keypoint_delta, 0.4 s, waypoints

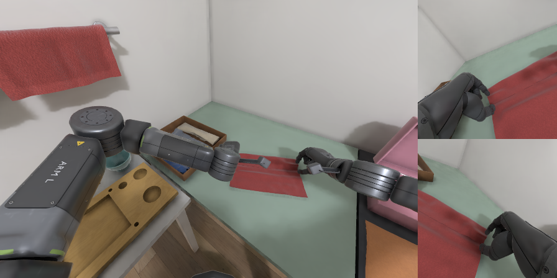R 331 443 330, -11 95 29, 15 -27 95, 13, tips 15 27 124, 15 67 125, 7 44 74, -10 40 66, -21 39 59. L 92 443 367, 18 96 23, -14 25 -96, 12, tips 15 -27 124, 15 -67 126, 6 -43 74, -10 -41 66, -21 -39 60. Base. Head 12 32. Camera 1262, -2 66 75, 100 4 0

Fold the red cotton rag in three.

R498473487499500495500498504t500500500i499501500m500500500r500500500l501500500 L499472487499501495500499504t500501501i500500500m500500500r500500500l500500500 B500500500
